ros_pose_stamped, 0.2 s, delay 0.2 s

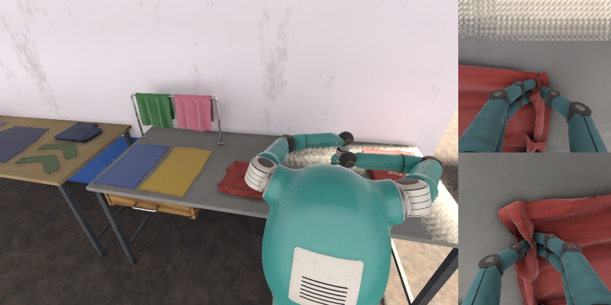R 335 -92 819, 1 0 -100, -1 100 0, 3, tips 0 -14 145, 12 5 146, -12 6 146. L 510 -94 823, -1 0 -100, 2 -100 0, 6, tips 0 16 146, 12 -6 148, -12 -9 147. Base. Camera -616 107 1683, 78 28 -55, 30 -95 -6
right_pose: {position: {x: 0.3354, y: -0.0921, z: 0.8195}, orientation: {x: -0.003, y: 1.000, z: 0.002, w: 0.003}}
right_gripper: {position: 0.0026}
right_thumb: {thumb_x: 0.0000, thumb_y: -0.0142, thumb_z: 0.1452}
right_index: {index_x: 0.0115, index_y: 0.0047, index_z: 0.1461}
right_middle: {middle_x: -0.0115, middle_y: 0.0064, middle_z: 0.1458}
left_pose: {position: {x: 0.5096, y: -0.0944, z: 0.8228}, orientation: {x: -1.000, y: -0.010, z: 0.003, w: 0.000}}
left_gripper: {position: 0.0063}
left_thumb: {thumb_x: 0.0000, thumb_y: 0.0156, thumb_z: 0.1458}
left_index: {index_x: 0.0115, index_y: -0.0064, index_z: 0.1475}
left_middle: {middle_x: -0.0115, middle_y: -0.0091, middle_z: 0.1468}
base: {forward: 0.0000, left: 0.0000, turn_left: 0.000}

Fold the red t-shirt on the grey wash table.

right_pose: {position: {x: 0.3359, y: -0.0903, z: 0.8218}, orientation: {x: -0.003, y: 1.000, z: 0.002, w: 0.002}}
right_gripper: {position: 0.0000}
right_thumb: {thumb_x: 0.0000, thumb_y: -0.0010, thumb_z: 0.1399}
right_index: {index_x: 0.0115, index_y: -0.0048, index_z: 0.1415}
right_middle: {middle_x: -0.0115, middle_y: -0.0022, middle_z: 0.1420}
left_pose: {position: {x: 0.5091, y: -0.0915, z: 0.8235}, orientation: {x: -1.000, y: -0.011, z: 0.004, w: 0.001}}
left_gripper: {position: 0.0000}
left_thumb: {thumb_x: 0.0000, thumb_y: 0.0017, thumb_z: 0.1401}
left_index: {index_x: 0.0115, index_y: 0.0067, index_z: 0.1418}
left_middle: {middle_x: -0.0115, middle_y: 0.0015, middle_z: 0.1425}
base: {forward: 0.0002, left: 0.0001, turn_left: 0.000}
